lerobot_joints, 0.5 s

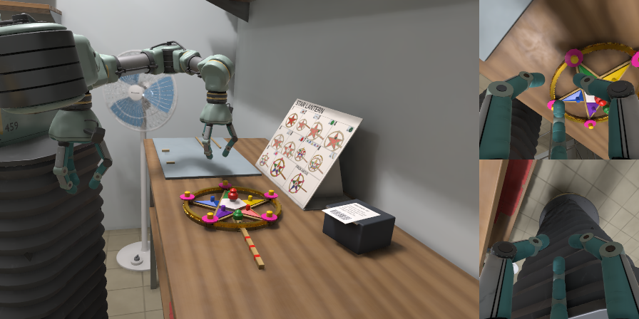R joints 99 19 -85 142 -113 107 61, 267 -60 149, 0 0 -100, -89 -46 0, 31, tips 0 -24 147, 20 12 146, -21 12 146. L joints 111 64 -111 112 -114 102 32, 437 353 126, 1 0 -100, 96 29 1, 44, tips 0 30 146, 26 -15 146, -26 -15 147. Torso joints 305. Base. Camera 698 -678 418, -17 95 -28, 98 19 6
{"right_j1.pos": 99.1, "right_j2.pos": 19.5, "right_j3.pos": -84.7, "right_j4.pos": 142.4, "right_j5.pos": -112.5, "right_j6.pos": 107.3, "right_j7.pos": 61.4, "right_grip.pos": 22, "right_thumb_x.pos": 0.0, "right_thumb_y.pos": -23.8, "right_thumb_z.pos": 146.7, "right_index_x.pos": 20.5, "right_index_y.pos": 11.8, "right_index_z.pos": 146.5, "right_middle_x.pos": -20.5, "right_middle_y.pos": 11.8, "right_middle_z.pos": 146.2, "left_j1.pos": 110.8, "left_j2.pos": 63.8, "left_j3.pos": -110.7, "left_j4.pos": 112.1, "left_j5.pos": -114.3, "left_j6.pos": 101.6, "left_j7.pos": 31.8, "left_grip.pos": 31, "left_thumb_x.pos": 0.0, "left_thumb_y.pos": 29.9, "left_thumb_z.pos": 146.3, "left_index_x.pos": 26.1, "left_index_y.pos": -15.4, "left_index_z.pos": 146.5, "left_middle_x.pos": -25.7, "left_middle_y.pos": -14.9, "left_middle_z.pos": 146.5, "t1.pos": 305.3, "forward.pos": 0.0, "left.pos": 0.0, "turn_left.pos": 0.0}

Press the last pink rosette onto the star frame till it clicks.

{"right_j1.pos": 99.1, "right_j2.pos": 19.6, "right_j3.pos": -84.8, "right_j4.pos": 142.4, "right_j5.pos": -112.6, "right_j6.pos": 107.3, "right_j7.pos": 61.2, "right_grip.pos": 22, "right_thumb_x.pos": 0.0, "right_thumb_y.pos": -23.9, "right_thumb_z.pos": 146.7, "right_index_x.pos": 20.0, "right_index_y.pos": 12.1, "right_index_z.pos": 146.4, "right_middle_x.pos": -20.1, "right_middle_y.pos": 11.9, "right_middle_z.pos": 146.2, "left_j1.pos": 115.2, "left_j2.pos": 75.9, "left_j3.pos": -112.9, "left_j4.pos": 118.7, "left_j5.pos": -118.3, "left_j6.pos": 107.1, "left_j7.pos": 24.4, "left_grip.pos": 31, "left_thumb_x.pos": 0.0, "left_thumb_y.pos": 30.0, "left_thumb_z.pos": 146.3, "left_index_x.pos": 25.5, "left_index_y.pos": -15.3, "left_index_z.pos": 146.7, "left_middle_x.pos": -25.7, "left_middle_y.pos": -14.8, "left_middle_z.pos": 146.4, "t1.pos": 305.3, "forward.pos": 0.0, "left.pos": -0.2, "turn_left.pos": 0.0}
